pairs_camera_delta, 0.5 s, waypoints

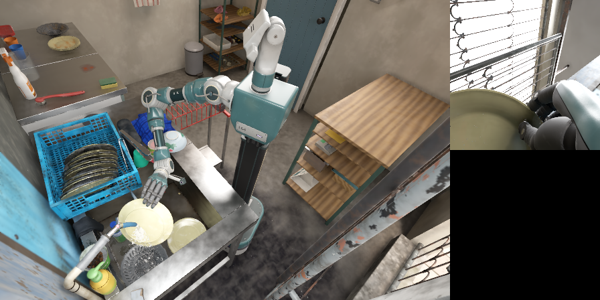R -274 204 866, -33 80 -50, 46 -33 -82, 0, tips 16 58 119, 21 71 124, 3 68 124, -12 67 121, -27 69 110. Base. Camera 1251, 9 -66 -75

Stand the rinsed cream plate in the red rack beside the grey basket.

position x=+11 y=+8 z=+1 rotation rx=-4.2 ry=+3.6 rz=+7.7 thumb thumb_x=+2 thumb_y=+15 thumb_z=-9 index index_x=+0 index_y=-13 index_z=-3 middle middle_x=+0 middle_y=-4 middle_z=-2 ring ring_x=-1 ring_y=-2 ring_z=+0 little little_x=+0 little_y=+0 little_z=+0 | base forward=+0 left=+0 turn_left=+0.1
